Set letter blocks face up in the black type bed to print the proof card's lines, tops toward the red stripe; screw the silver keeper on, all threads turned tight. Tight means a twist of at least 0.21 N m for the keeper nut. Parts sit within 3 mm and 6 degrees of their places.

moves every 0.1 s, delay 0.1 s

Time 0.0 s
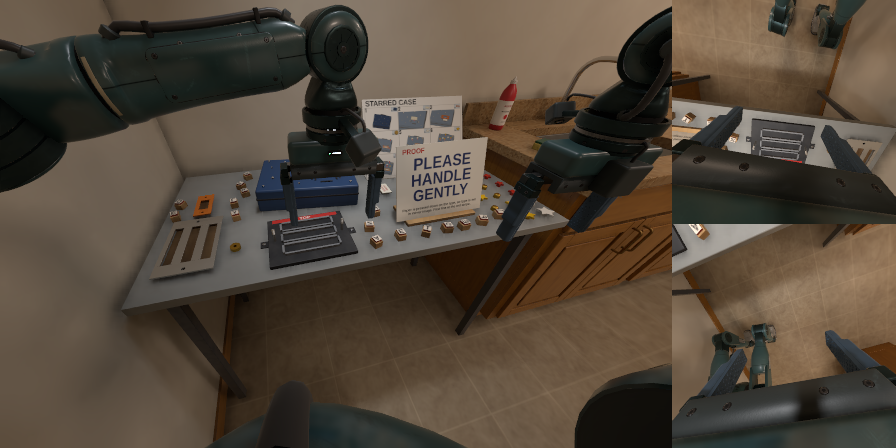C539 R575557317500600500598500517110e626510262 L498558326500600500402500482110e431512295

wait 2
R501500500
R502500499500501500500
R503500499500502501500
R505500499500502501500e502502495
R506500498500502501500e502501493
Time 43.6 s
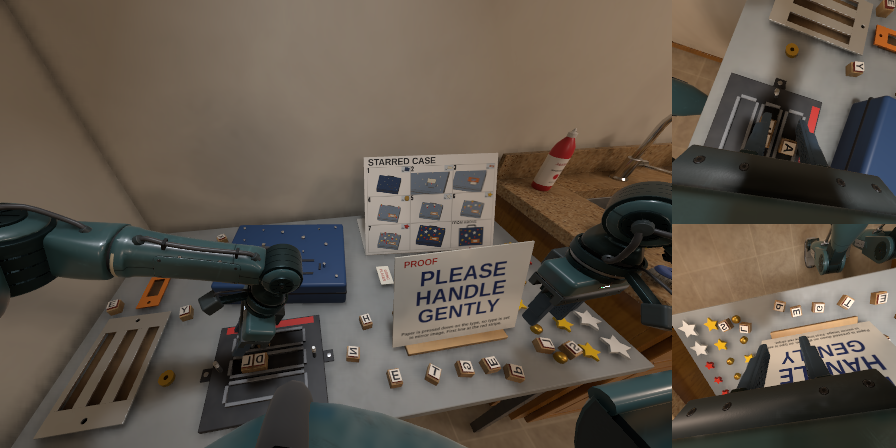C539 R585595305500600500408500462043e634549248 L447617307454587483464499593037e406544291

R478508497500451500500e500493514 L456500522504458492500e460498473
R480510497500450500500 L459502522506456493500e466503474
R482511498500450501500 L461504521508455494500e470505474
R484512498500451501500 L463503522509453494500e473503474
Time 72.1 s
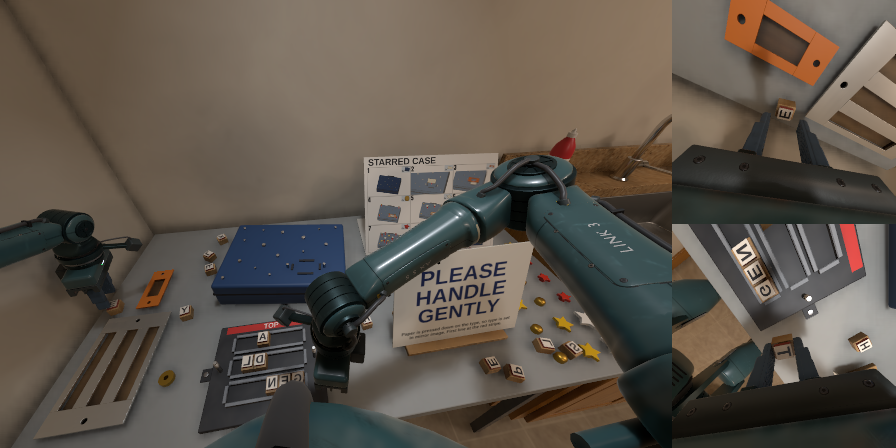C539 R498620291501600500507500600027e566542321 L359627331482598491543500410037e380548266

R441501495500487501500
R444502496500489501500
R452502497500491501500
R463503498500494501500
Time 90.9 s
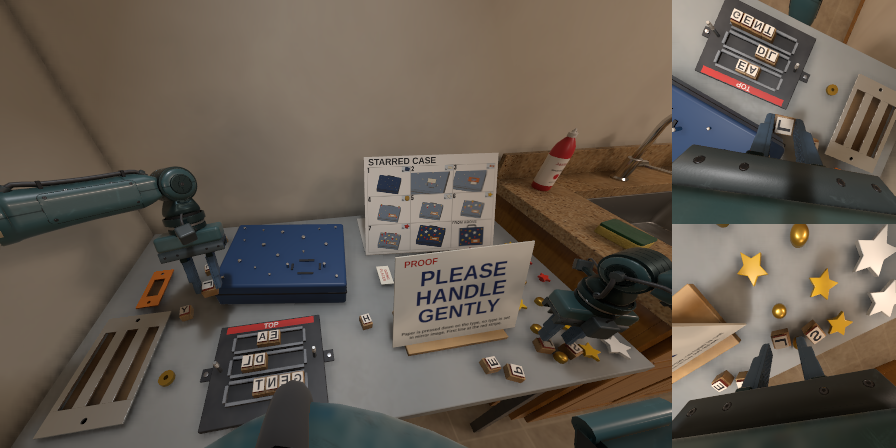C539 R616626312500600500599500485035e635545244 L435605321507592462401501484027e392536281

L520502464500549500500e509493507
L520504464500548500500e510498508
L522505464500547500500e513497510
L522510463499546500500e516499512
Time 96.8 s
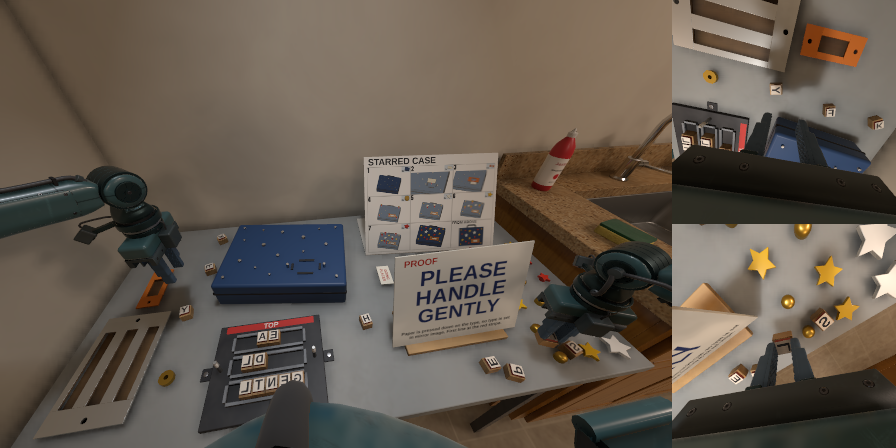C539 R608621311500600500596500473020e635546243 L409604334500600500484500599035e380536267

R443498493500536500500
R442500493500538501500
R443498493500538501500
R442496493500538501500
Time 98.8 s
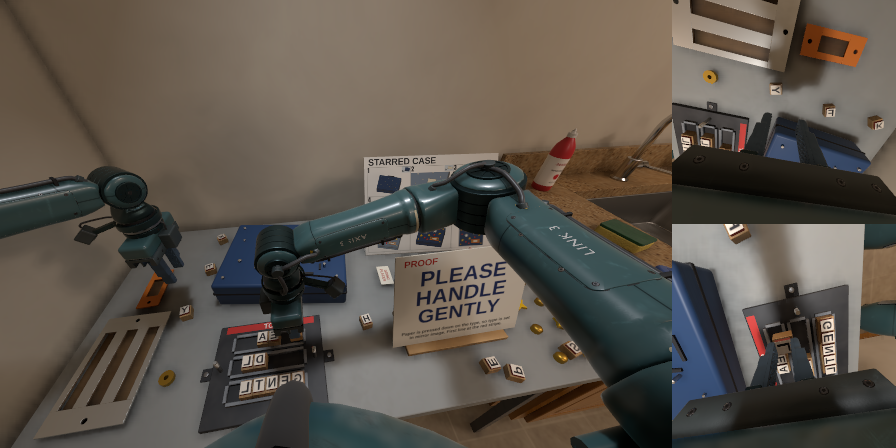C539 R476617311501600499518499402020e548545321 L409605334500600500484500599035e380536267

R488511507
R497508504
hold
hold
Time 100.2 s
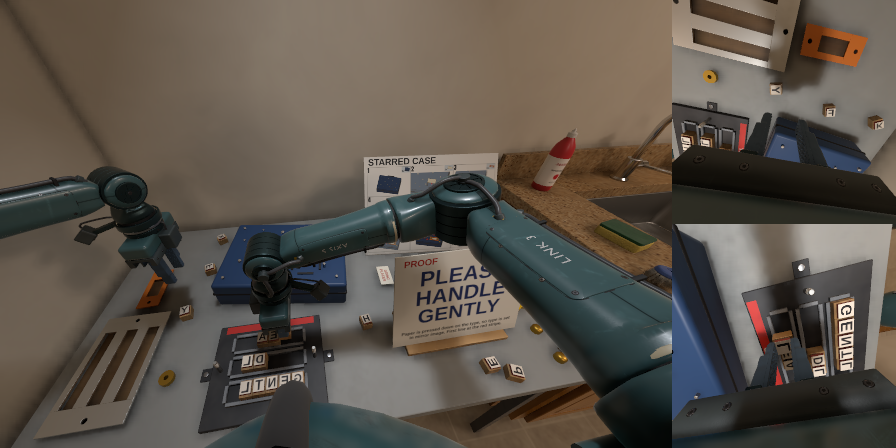C539 R473623313500600500517500401020e545549320 L409605334500600500484500599035e380536267

R499510499
R499507500
R499505501
R499505501
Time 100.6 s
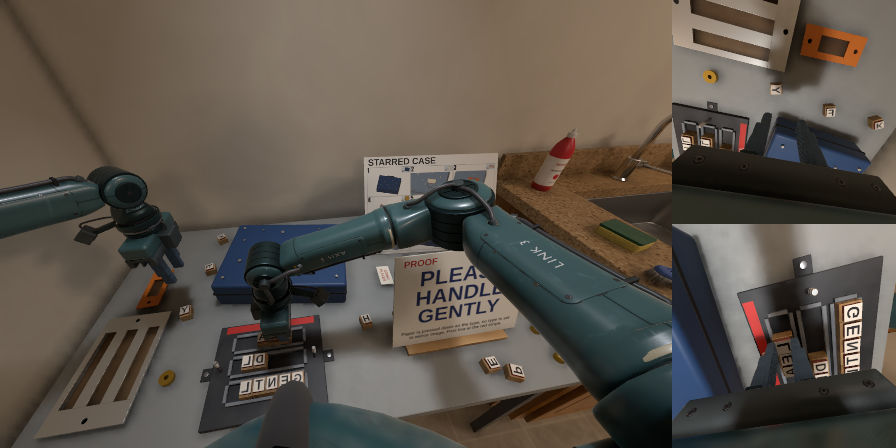C539 R472627313500600501517501401020e544551320 L409605334500600500484500599035e380536267

R500502501
R500501501
hold
hold
R500500501500500500510
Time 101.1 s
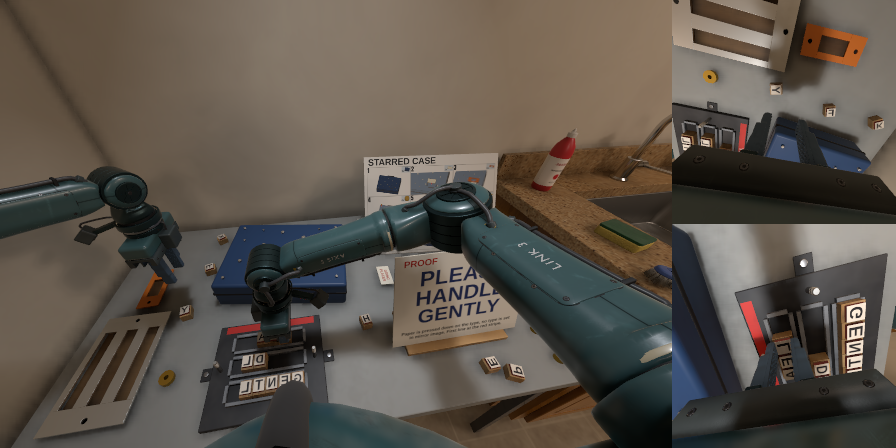C539 R472628313500600500517500401020e544552320 L409605334500600500484500599035e380536267

hold
hold
hold
hold
hold
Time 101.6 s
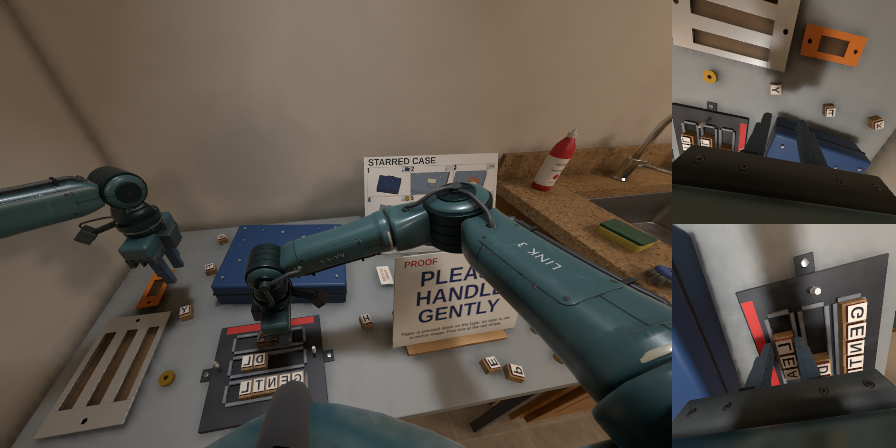C539 R472628313500600500517500401030e544552319 L409605334500600500484500599035e380536267

R502487499
R506473498
R521467494
R538469489
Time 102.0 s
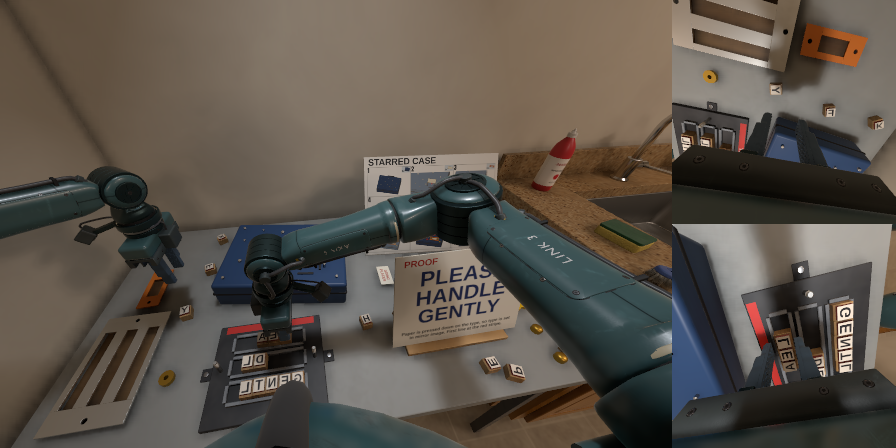C539 R475621313500600501517501401030e546548320 L409605334500600500484500599035e380536267

R551481485
R558495483
R561504483e556494493
R562507485
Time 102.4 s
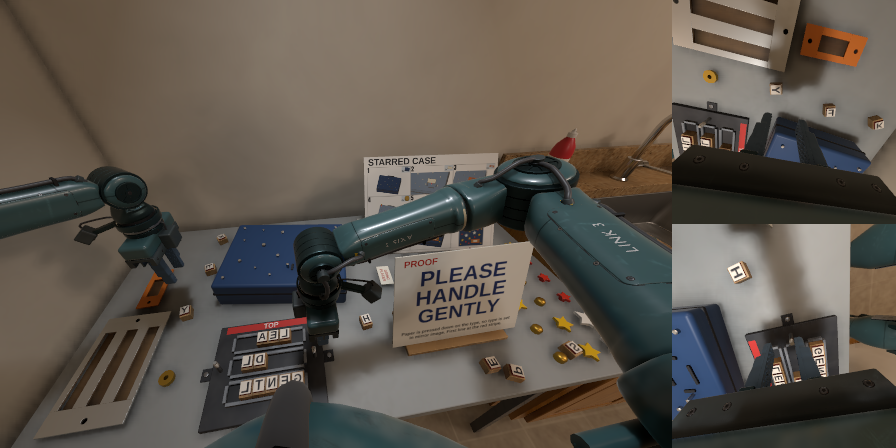C539 R497614306499600501517501401030e566542321 L409605334500600500484500599035e380536267

R563509488
R563511492500500499500
R563513495
R563513497500503499500e560500459
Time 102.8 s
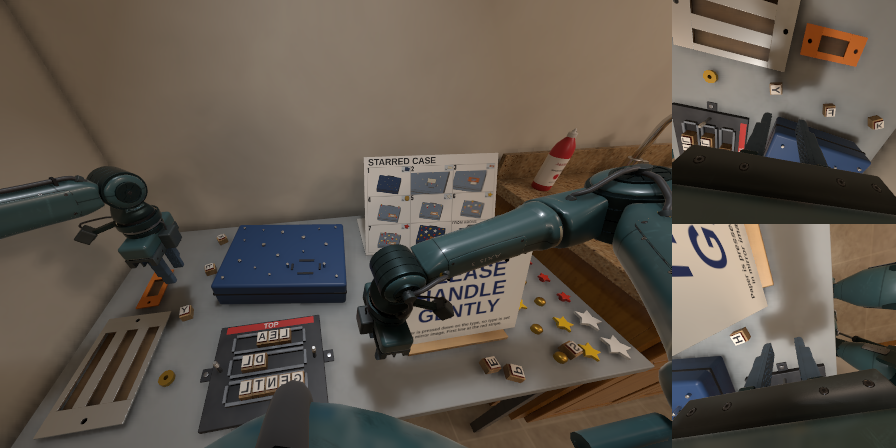C539 R524618302499600501517501401030e592542313 L409605334500600500484500599035e380536267

R559511498500516501500e557500451
R553508497500532503500e551502445
R548506496500542503500
R543503497501547504500
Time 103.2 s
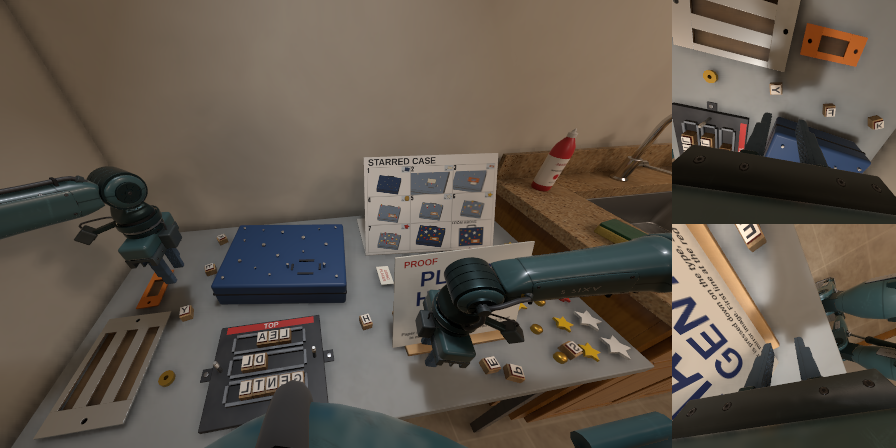C539 R548622301496600501484501401030e618542292 L409605334500600500484500599035e380536267

R540502497502549504500
R538501496503549503500
R538500496504550503500
R539499496504550502500
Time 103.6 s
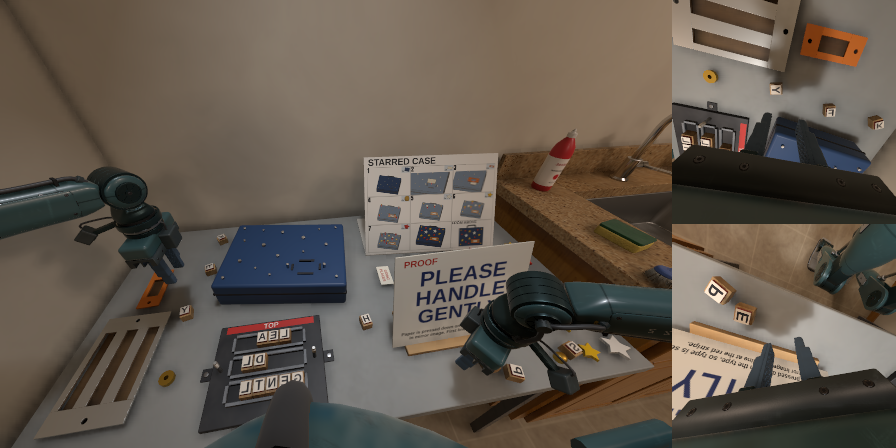C539 R565623300493599509422500438030e631544266 L409605334500600500484500599035e380536267

R541499495504547501500e505500447
R541500495505543500500
R537501495504536500500
R532502495503527500500
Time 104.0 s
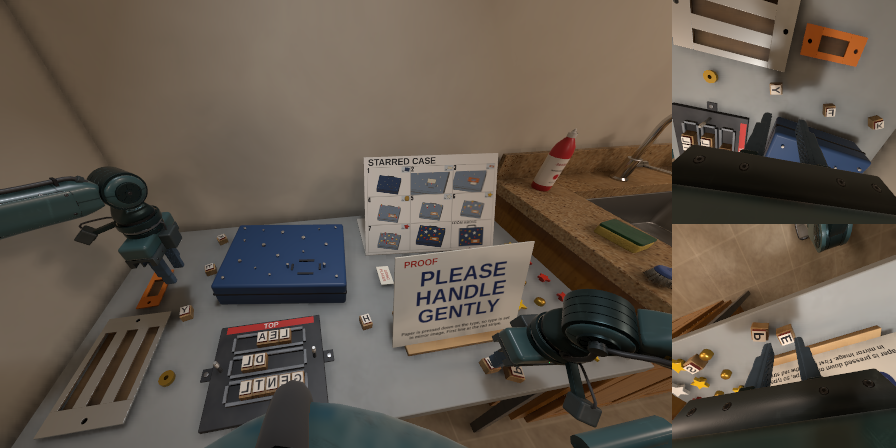C539 R583623299500598518400500502030e635543243 L409605334500600500484500599035e380536267

R522506497502516499500
R511509498501507499500
hold
R501502500500501500500
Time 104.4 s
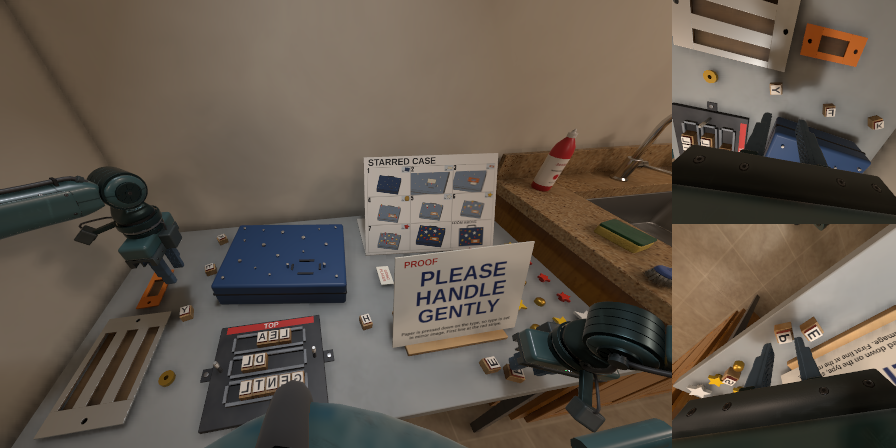C539 R591626297505598520403500523030e634543235 L409605334500600500484500599035e380536267

hold
hold
hold
R499502502
R498505503500501500500
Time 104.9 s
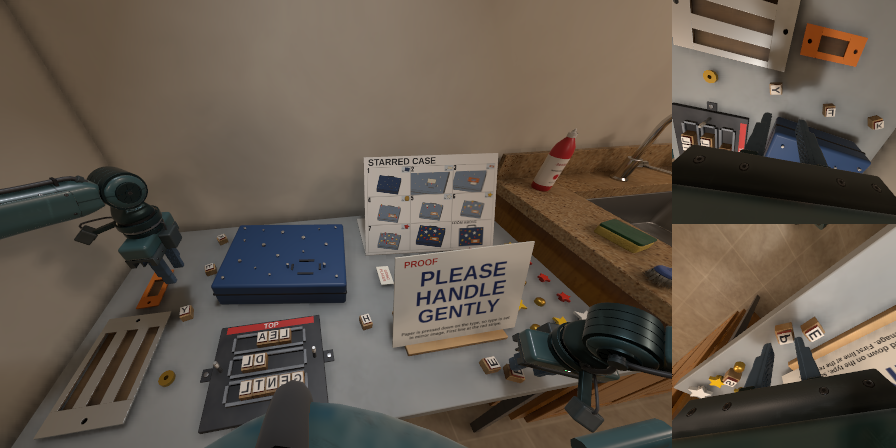C539 R591626297505598520403500524030e634543235 L409605334500600500484500599035e380536267

R499508502
R500510500
R500509499
R500506500
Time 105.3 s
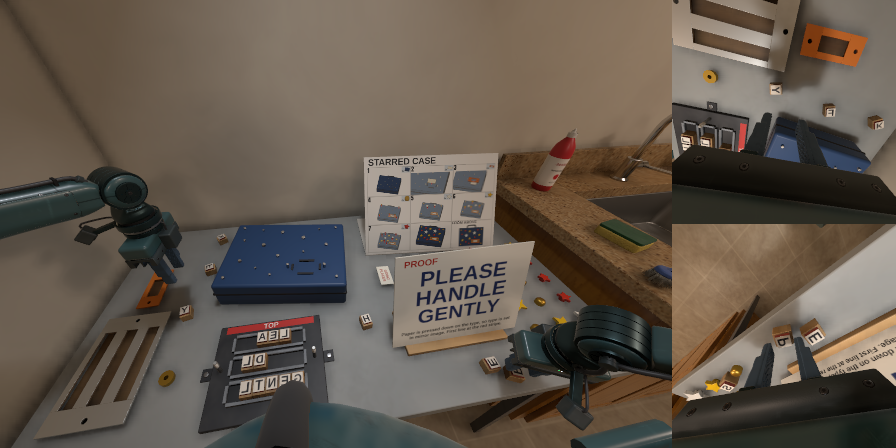C539 R590629298505598519403500525030e635543238 L409605334500600500484500599035e380536267

R500504500
hold
Re501497502
R500500500500500500470
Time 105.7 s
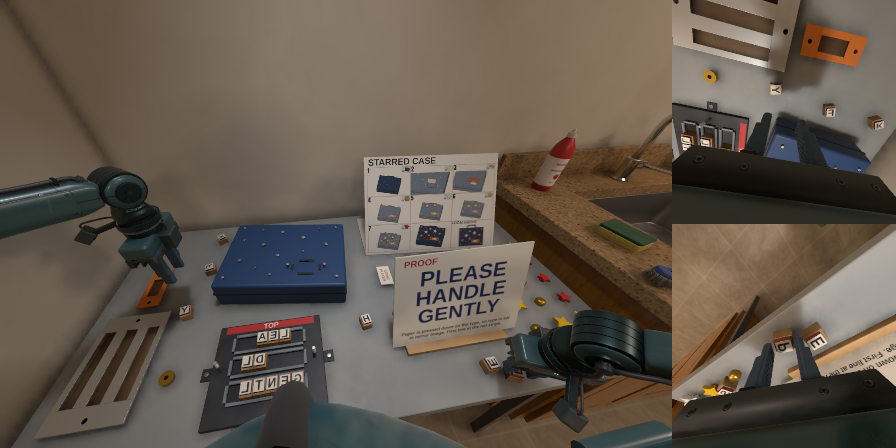C539 R590631298505598519403500525030e635543240 L409605334500600500484500599035e380536267

hold
hold
hold
hold
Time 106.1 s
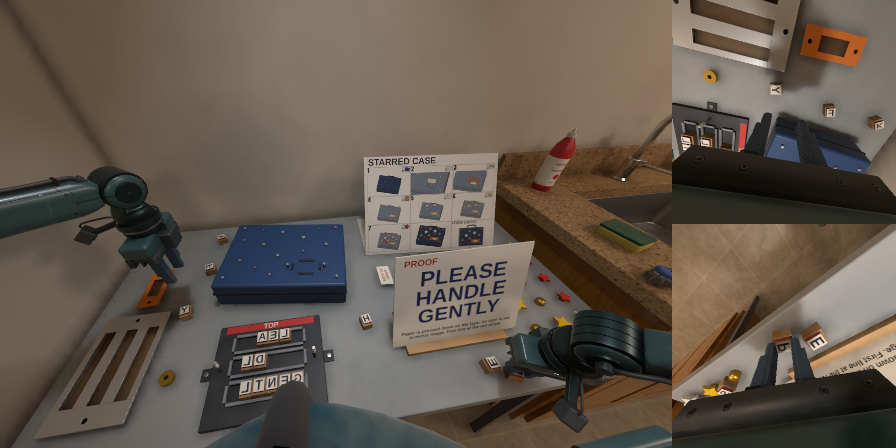C539 R590631298505598519403500525020e635542240 L409605334500600500484500599035e380536267

hold
R499485500500498500500
R499469500500494500500
R499456500500481500500
R497449501500467500500
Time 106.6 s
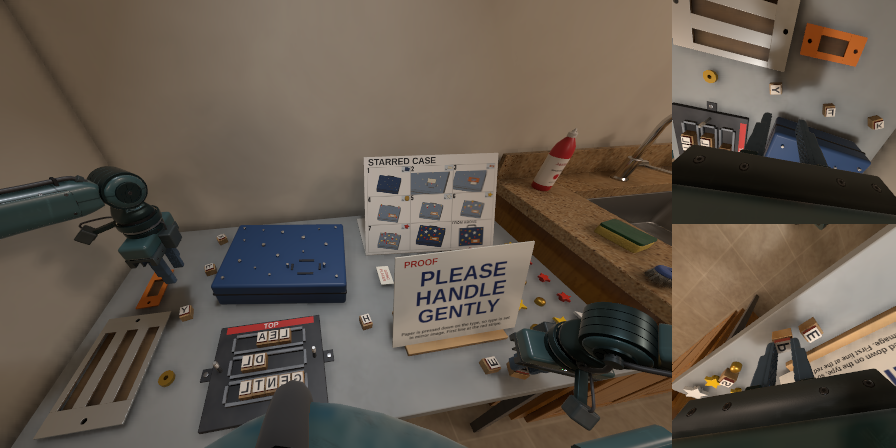C539 R590622298503598520401500517020e634541232 L409605334500600500484500599035e380536267

R495449501499457500500e495499475 Le500501500
R493452502499452500500e497503486 Le501497501
R489454503500450501500e500504500
R484457504500449500500e504504514
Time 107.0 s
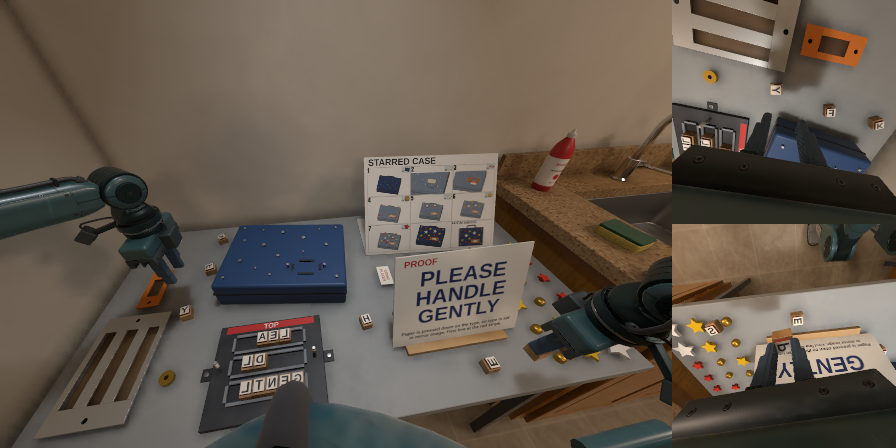C539 R588600299491598518411500454020e633541226 L409605334500600500484500599035e380535267

R476463506500448500500e506503532
R468471509499449500500e508502547
R459485512499450500500
R453500515500454500500
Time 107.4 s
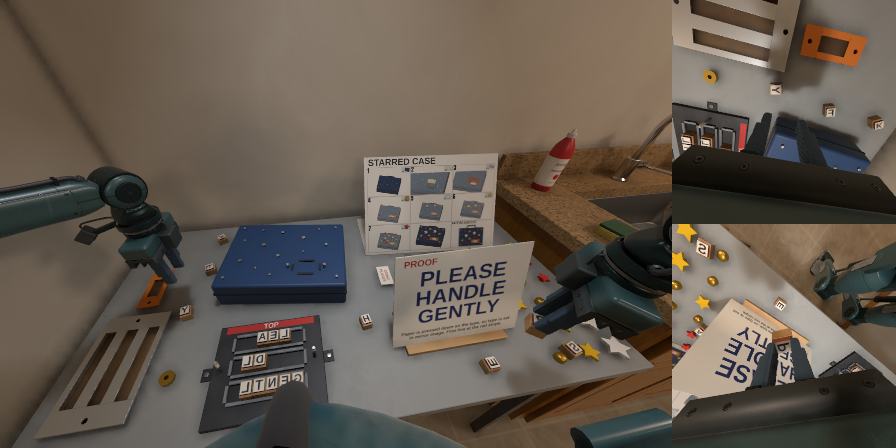C539 R579587300482598508459500409020e635542237 L409605334500600500484500599035e380535267

R448513516500464500500
R444521515500476501500
R441524512501488501500
R439524508
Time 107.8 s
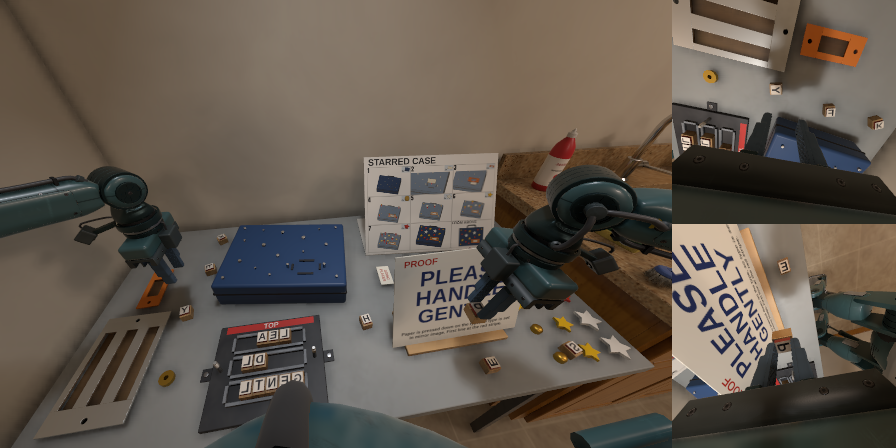C539 R557591306481598497514500401020e631541268 L409605334500600500484500599035e380535267

R437522500e463505563
R436519494
R436517493
R436518497500501501500
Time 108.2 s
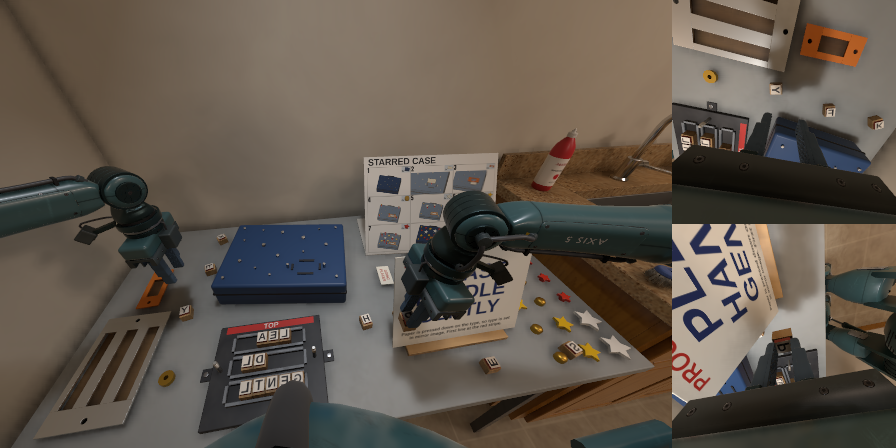C539 R530600306481598497517500402020e614543296 L409605334500600500484500599035e380535267

R437518505
R437518511
R439518515e439511525
R443519517e443510517
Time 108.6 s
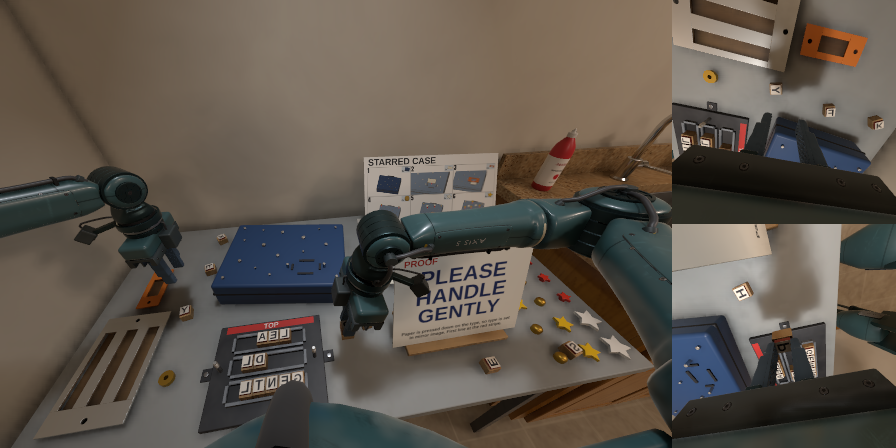C539 R502608307481598497518500402020e587550315 L409605334500600500484500599035e380535267

R452518516e452511510
R463518513e463511505
R478517509e478508502
R491515505e491506500
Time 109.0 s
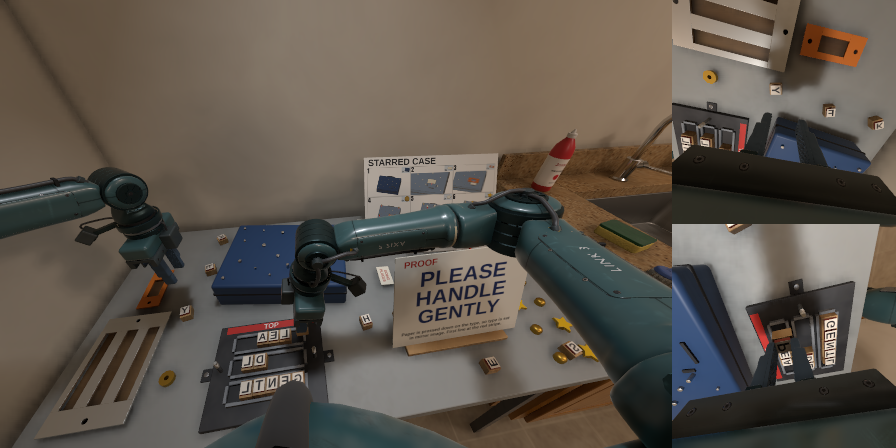C539 R480617313481598497518500402020e564555320 L409605334500600500484500599035e380535267

R498509503e498505499
hold
hold
hold
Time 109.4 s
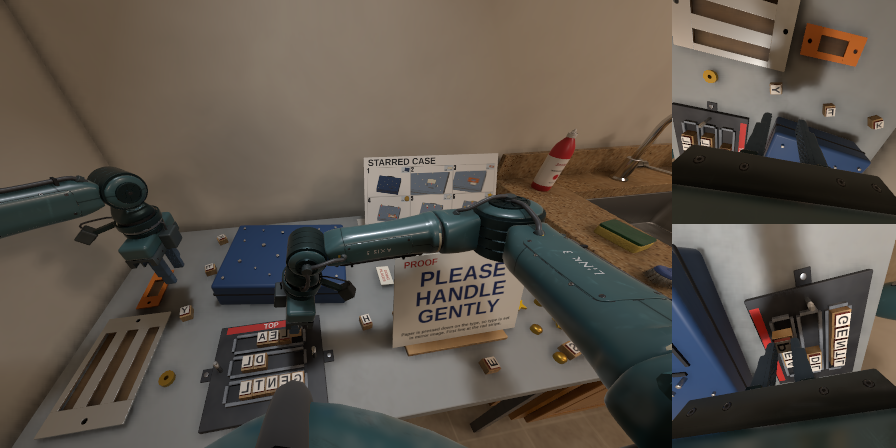C539 R478620314480598497517501401020e563556320 L409605334500600500484500599035e380535267

hold
R501504500
R501509500
R500511500
R499512500500500501500
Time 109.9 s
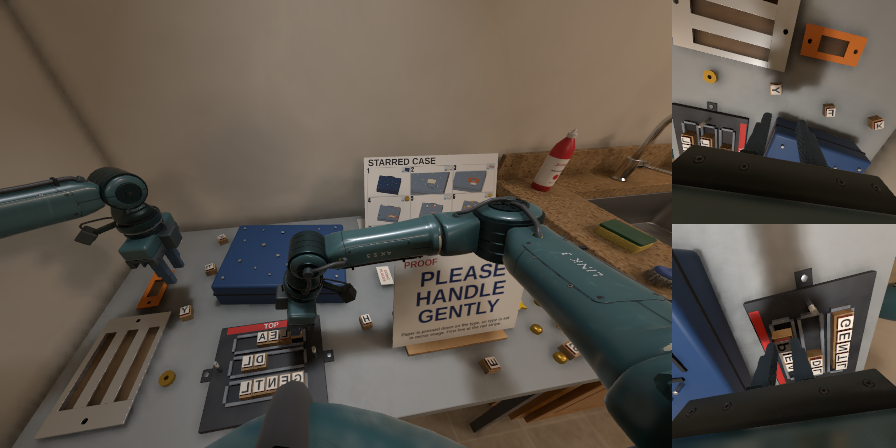C539 R479623314481598497517501401020e564557319 L409605334500600500484500599035e380535267

R499511500
R500510500
R499507500
R499506500
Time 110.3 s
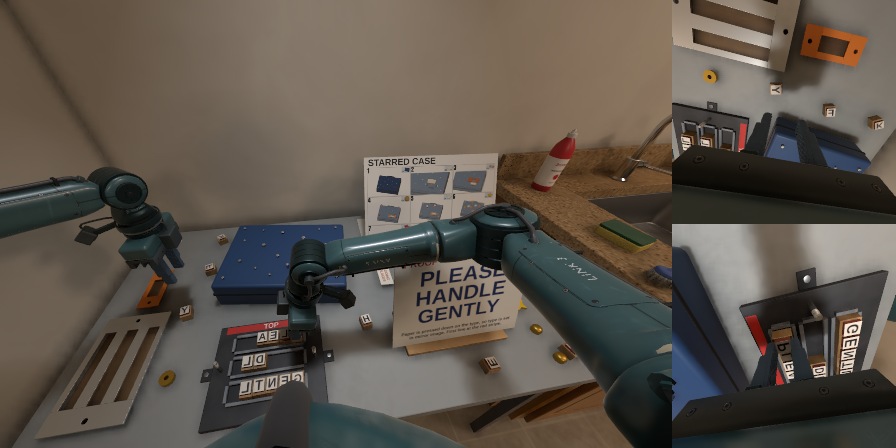C539 R478627314480598497517501401020e563560319 L409605334500600500484500599035e380535267

hold
R500502500
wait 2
R500500501
R500500501500500500510
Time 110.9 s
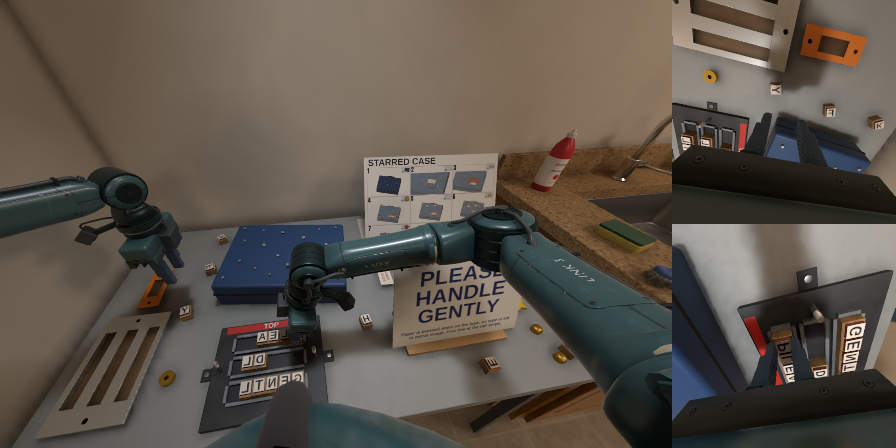C539 R478628314480598497517501401020e563561319 L409605334500600500484500599035e380535267

hold
hold
hold
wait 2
R501485500500503500500
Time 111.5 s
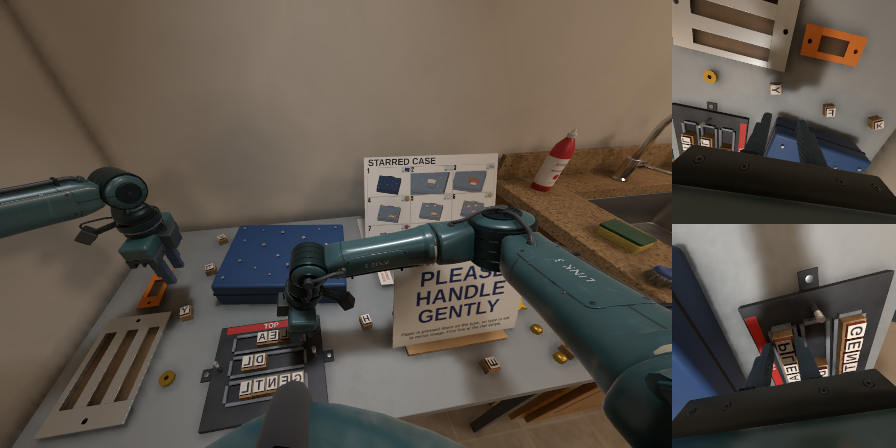C539 R478628314480598497517501401030e563561319 L409605334500600500484500599035e380535267

R503468499500507499500
R512455498500514499500
R524449496500521499512
R541457494499526498500
